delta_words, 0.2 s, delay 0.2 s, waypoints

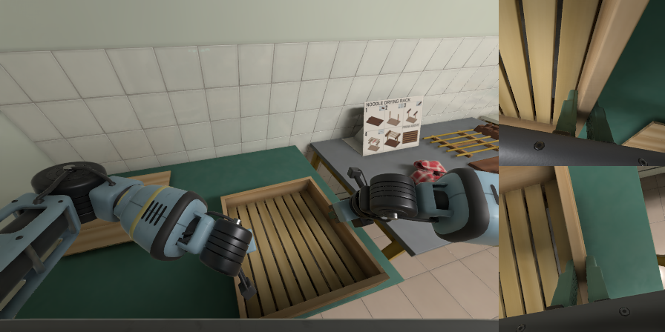R 267 455 282, -6 92 38, 96 -4 26, 13. L -51 479 195, -6 93 37, -97 4 -26, 13. Base. Head 0 42. Camera 1405, 0 67 74, 100 0 0

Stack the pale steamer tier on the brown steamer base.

R left 14 down 12 away 8 tipaway 0 close 12 L left 14 down 8 away 8 tipaway 0 close 13 B500500500
